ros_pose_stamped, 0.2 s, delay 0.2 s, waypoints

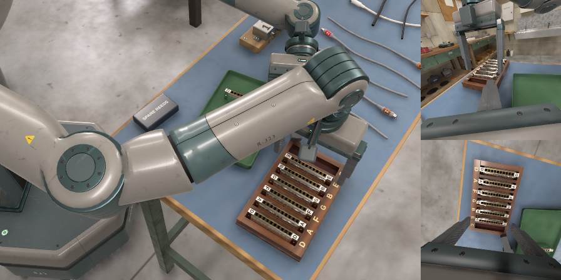R 782 -259 60, 7 12 -99, -88 48 -1, 118. L 763 -184 38, -4 -95 -31, -100 4 -1, 0. Camera 627 -688 745, -4 56 -83, 100 7 0
right_pose: {position: {x: 0.7816, y: -0.2592, z: 0.0604}, orientation: {x: -0.507, y: 0.859, z: 0.033, w: 0.063}}
right_gripper: {position: 0.1180}
left_pose: {position: {x: 0.7627, y: -0.1843, z: 0.0381}, orientation: {x: 0.559, y: -0.587, z: 0.407, w: 0.422}}
left_gripper: {position: 0.0000}

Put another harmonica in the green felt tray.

right_pose: {position: {x: 0.7828, y: -0.2591, z: 0.0401}, orientation: {x: -0.509, y: 0.858, z: 0.033, w: 0.063}}
left_pose: {position: {x: 0.7634, y: -0.1836, z: 0.0336}, orientation: {x: 0.561, y: -0.591, z: 0.404, w: 0.417}}
left_gripper: {position: 0.0003}
